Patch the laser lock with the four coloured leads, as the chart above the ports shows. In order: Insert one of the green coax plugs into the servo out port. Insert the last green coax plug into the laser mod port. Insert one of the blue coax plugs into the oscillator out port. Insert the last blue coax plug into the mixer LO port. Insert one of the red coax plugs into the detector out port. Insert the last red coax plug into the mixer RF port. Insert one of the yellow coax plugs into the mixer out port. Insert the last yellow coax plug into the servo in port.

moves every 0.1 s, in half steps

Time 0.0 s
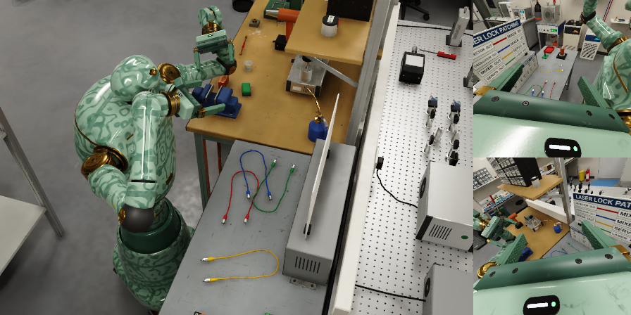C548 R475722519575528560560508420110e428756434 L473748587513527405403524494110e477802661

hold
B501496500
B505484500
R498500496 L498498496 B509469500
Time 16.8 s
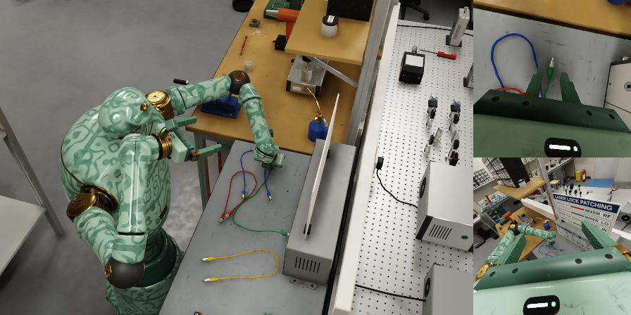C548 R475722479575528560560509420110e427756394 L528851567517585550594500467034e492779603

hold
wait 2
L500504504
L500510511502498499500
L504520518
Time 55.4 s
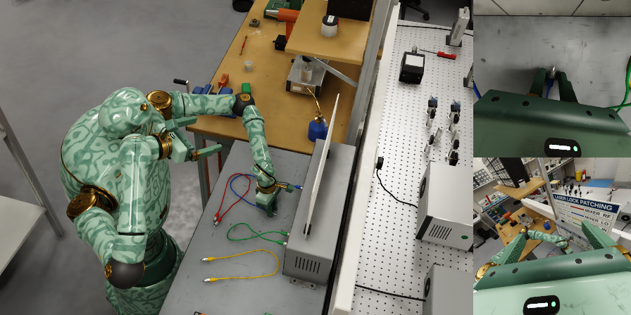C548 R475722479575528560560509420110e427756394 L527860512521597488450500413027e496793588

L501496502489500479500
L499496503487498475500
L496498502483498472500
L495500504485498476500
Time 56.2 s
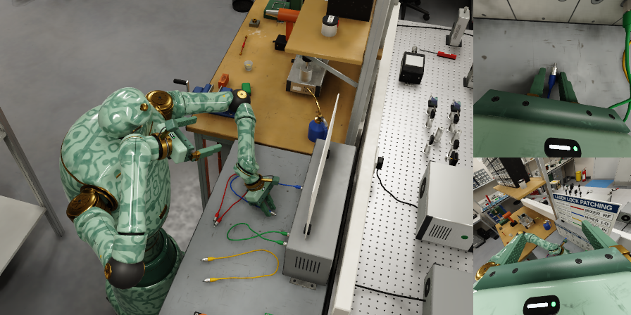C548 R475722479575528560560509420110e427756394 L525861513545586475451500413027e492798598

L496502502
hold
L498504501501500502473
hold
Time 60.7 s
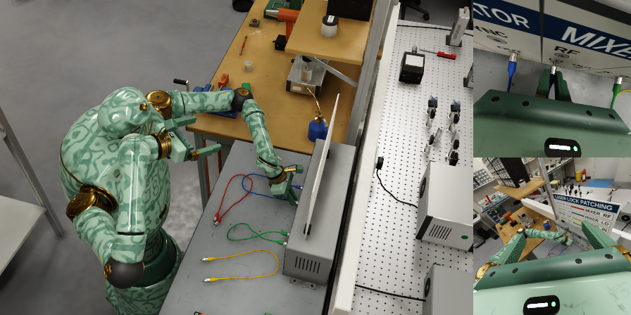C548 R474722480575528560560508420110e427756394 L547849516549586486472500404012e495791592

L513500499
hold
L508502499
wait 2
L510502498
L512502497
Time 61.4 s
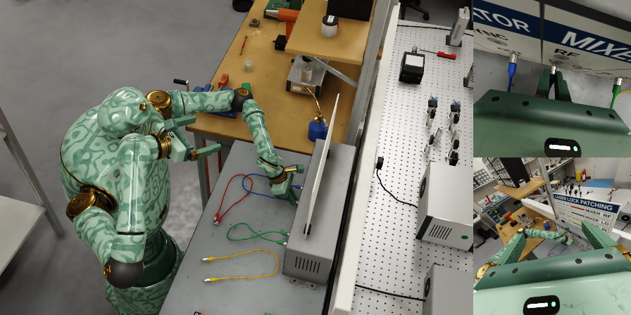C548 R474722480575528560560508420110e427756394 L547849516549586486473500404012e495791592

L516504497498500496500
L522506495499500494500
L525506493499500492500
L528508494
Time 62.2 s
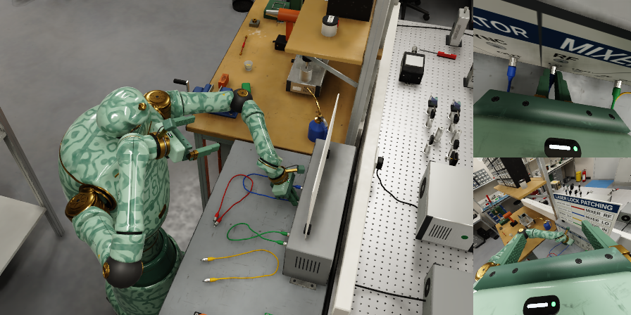C548 R473722480575528560560508420110e427756394 L548849516551585486473500404012e495792591

L504502500500500500500
L500500500
L496500502501500502500
L496498500
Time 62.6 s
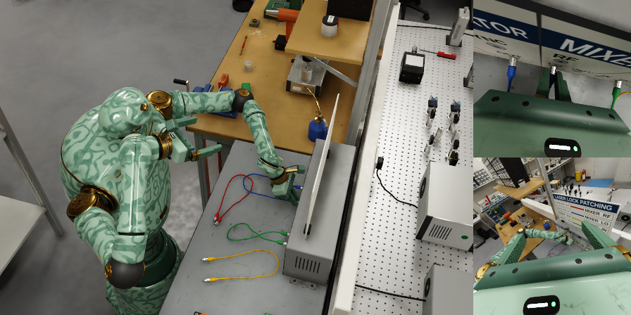C548 R475722479575528560560509420110e427756394 L548849516550585486472500404012e495792591

hold
hold
L496500500500500500522
hold
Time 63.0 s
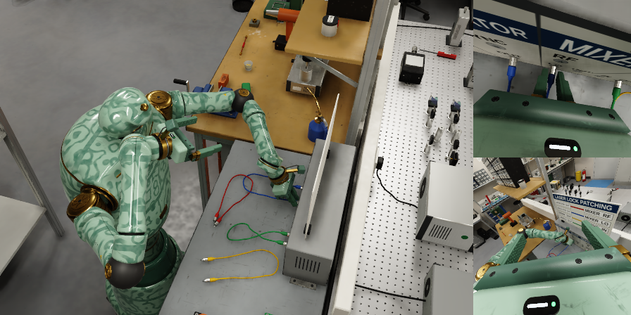C548 R475722479575528560560509420110e427756394 L548849516550586486473501404032e495791591

hold
L499498503
hold
hold
hold
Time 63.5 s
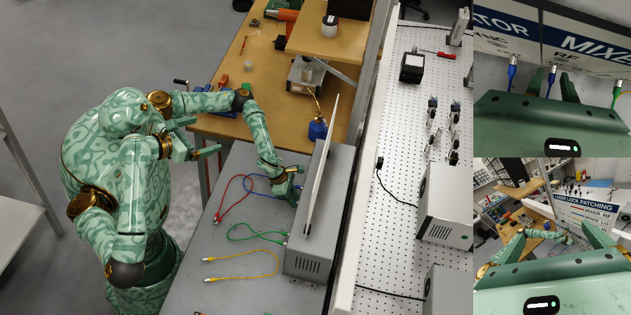C548 R475722479575528560560509420110e427756394 L548849516550586486473500404034e495791591

L492490501
L484482503500502500500
L466472502500512500500
L449468498500524500500
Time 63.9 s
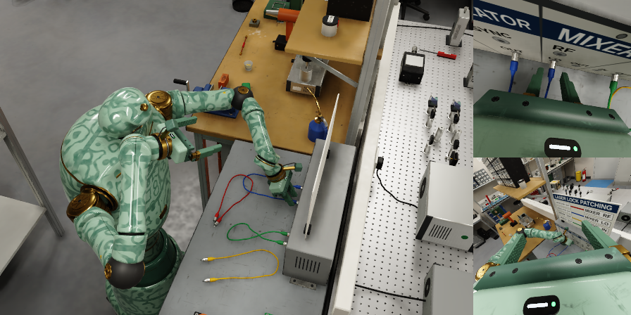C548 R475722479575528560560509420110e427756394 L544846516549586485469500405034e495790594

L440472492498538501500
L433478486498550501500
L426484485500556500500
L419488485499556498500e485492535
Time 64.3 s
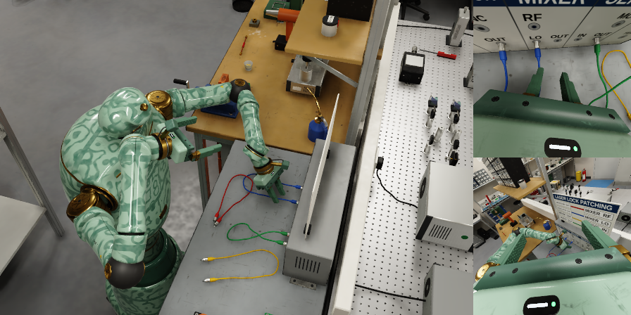C548 R475722479575528560560509420110e427756394 L530841514541586470440500420034e492788602

L413494486498556501500e485492535
L412498489498556501500
L411502491500556500500
L409506492500556500500
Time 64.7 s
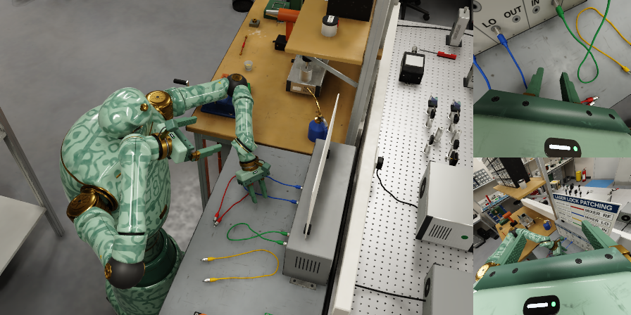C548 R475722479575528560560509420110e427756394 L512841512526586456414501450034e489787608

L407510493498556501500
L410512494498556501500
L411516497500558500500
L416518498500556500500e500500500
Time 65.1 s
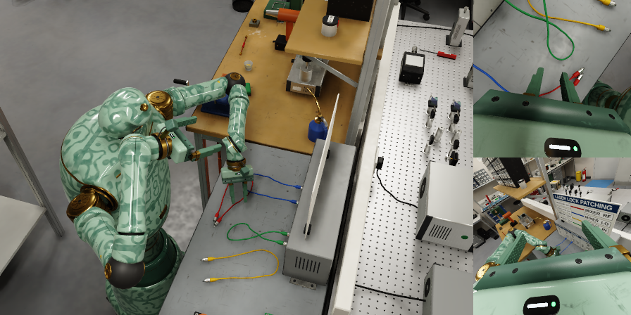C548 R475722479575528560560509420110e427756394 L493844510507586450401501489034e487788611

L423520499498554501500
L432520499498552501500
L444524501500544500500
L454528500500532500500
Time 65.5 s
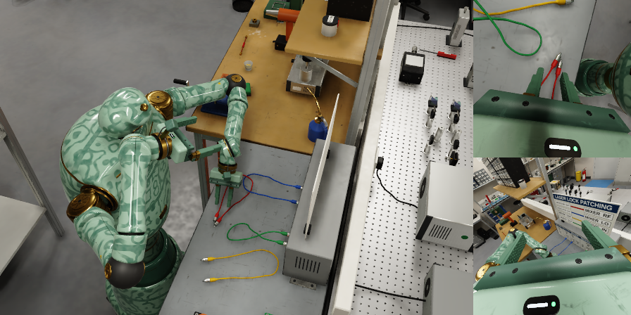C548 R475722479575528560560509420110e427756394 L479849510488586451403501525034e488789609

L471526498501518502500
L485520496
L495510498
hold
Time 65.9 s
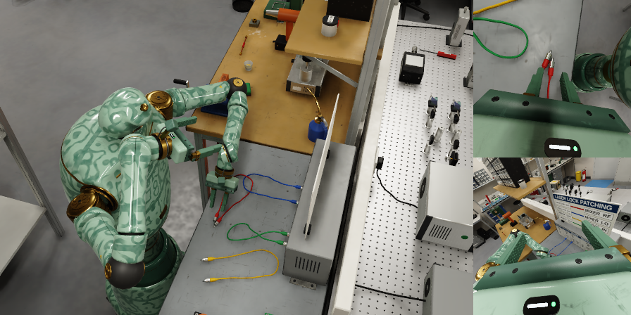C548 R475722479575528560560509420110e427756394 L475853510483586452406500533034e489792607

hold
hold
hold
L499508498500496500484
L499518498499492498500
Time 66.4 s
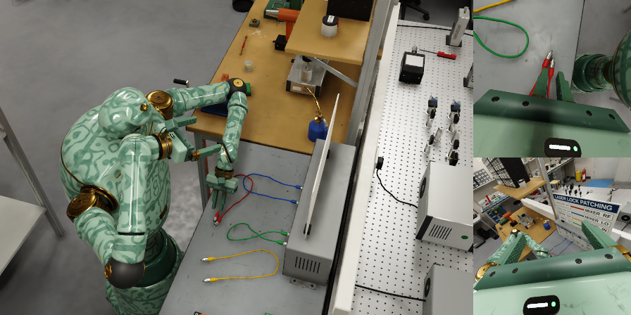C548 R475722479575528560560509420110e427756394 L475854510484586452405500531018e489792607

L499530498500492500500
L500538500500492500500
L500532500
L498520501
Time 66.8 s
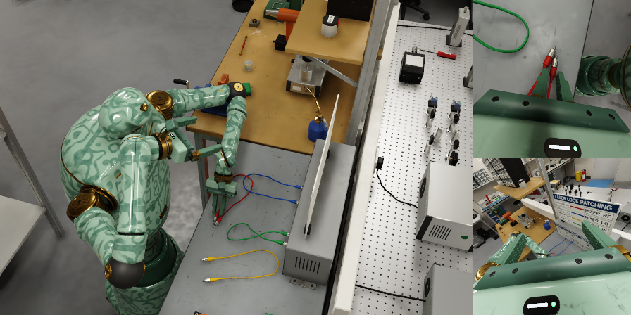C548 R475722479575528560560509420110e427756394 L475861510486586451404500527018e488796607

L498510501
hold
L500502500
L500500500500500500482
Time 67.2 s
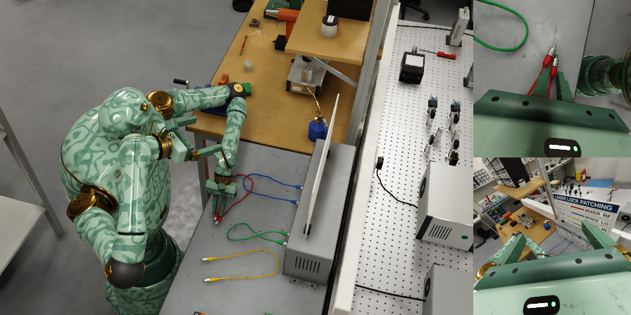C548 R475722479575528560560509420110e427756394 L475862510486586451404500527015e488797607

hold
hold
hold
hold
L498498505
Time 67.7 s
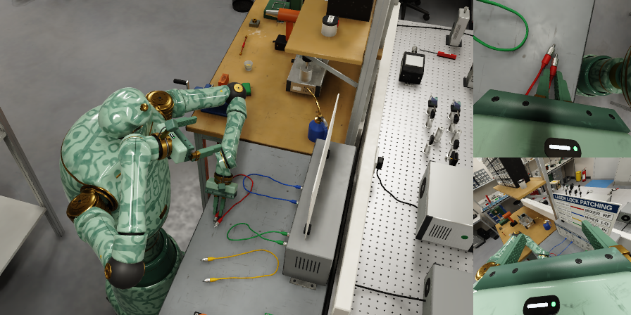C548 R475722479575528560560509420110e427756394 L475862510486586451404500527011e488797607

L496498511
L495498518
L495500519
L496500517
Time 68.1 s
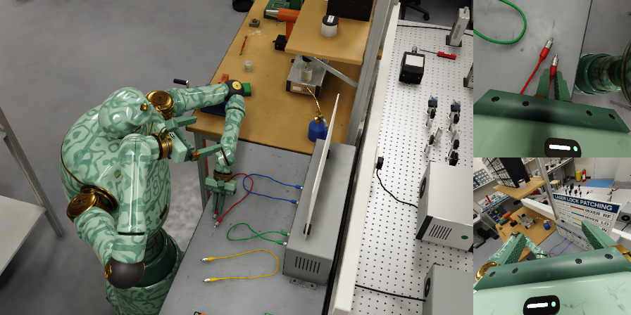C548 R475722479575528560560509420110e427756394 L474862513486586451404500527011e486796610

L497500512500500500510
hold
hold
hold
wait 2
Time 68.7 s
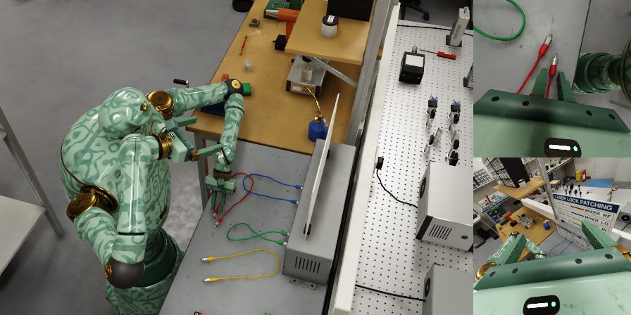C548 R475722479575528560560509420110e427756394 L474862514486586451404500527021e485796612

L498498495
L497496488502502499500
L495500483
L496504480e514500476
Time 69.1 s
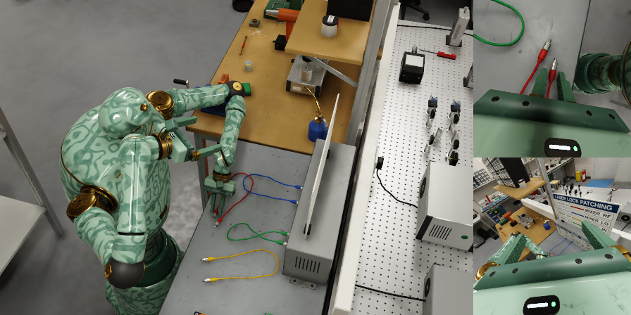C548 R475722479575528560560509420110e427756394 L473862511486587452404500528021e487797609

L496506486
L497504493
hold
L497504499
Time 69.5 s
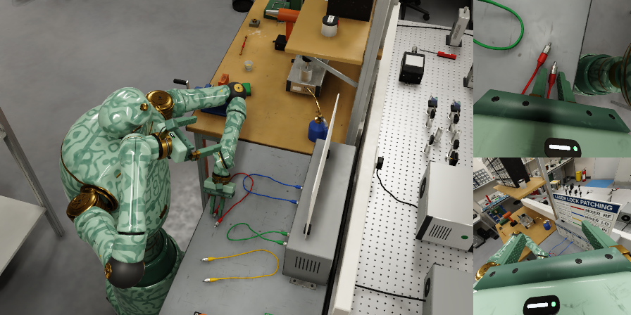C548 R475722480575528560560508420110e427756394 L473862510487587452404501528021e488796607

hold
L497504499500502500479
hold
hold
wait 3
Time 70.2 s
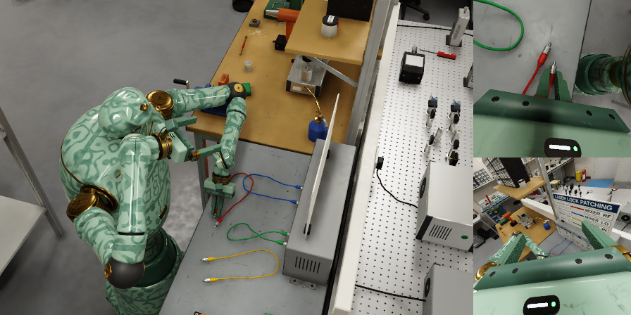C548 R475722479575528560560509420110e427756394 L473863510487587452404501529012e488796607

L498494501
L501480502501498502500
L515460509501490502500
L530448518500482500500
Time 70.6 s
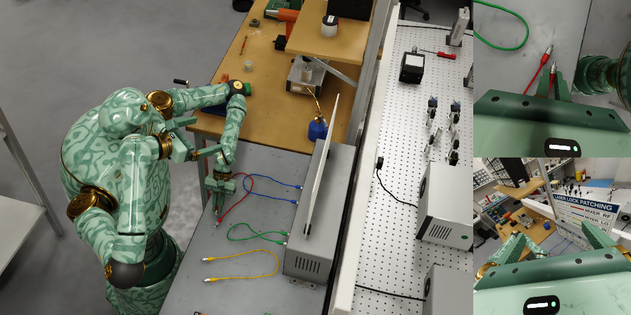C548 R475722479575528560560509420110e427756394 L475857511488587452403500524012e488794608

L551450528500466500500
L567458534500452500500
L578468542500446500500
L585474550500444500500
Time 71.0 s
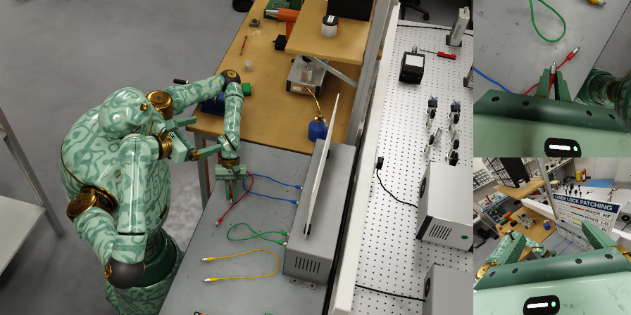C548 R475722479575528560560509420110e427756394 L490848519505586450401500490012e482790617

L592482556500444500500
L595486563502444499500
L594492566502446499500e473488529
L594494564502448499500e481486521
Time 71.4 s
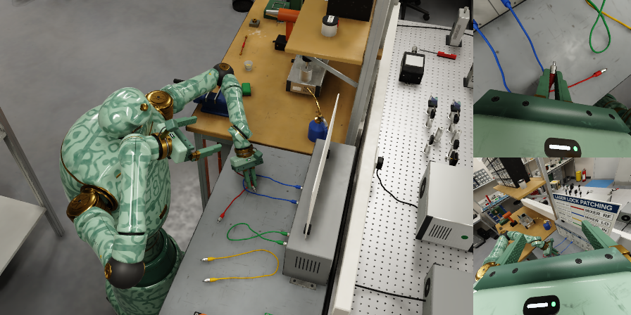C548 R475722479575528560560509420110e427756394 L510846532524586456413500451012e476788625

L594498566501448497500
L592502569502446499500
L590504570500446500500
L587506569500444500500
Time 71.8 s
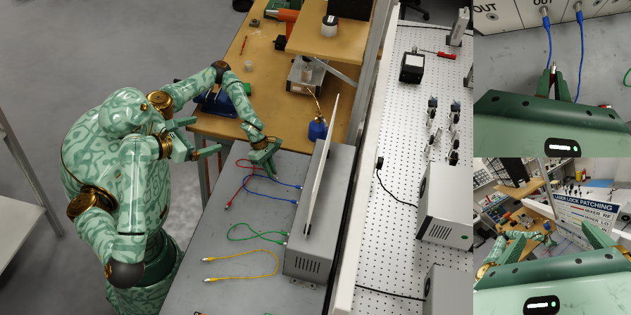C548 R475722479575528560560509420110e427756394 L527846545538586466434499425012e473787628

L580508563502446499500
L573508557502448499500
L565508548502458499500
L555508535502470499500
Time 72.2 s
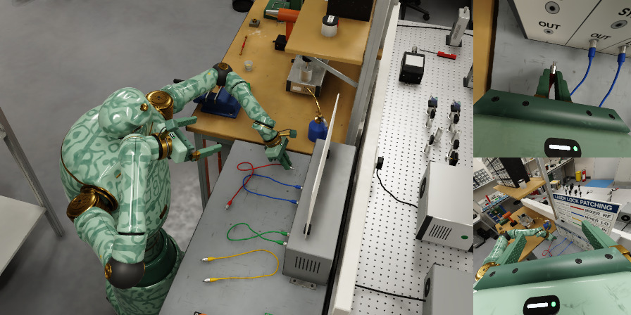C548 R475722479575528560560509420110e427756394 L544848558548586484468500405012e475788626

L541508519502484499500
L525506507
L511504500
L502500499499500498500
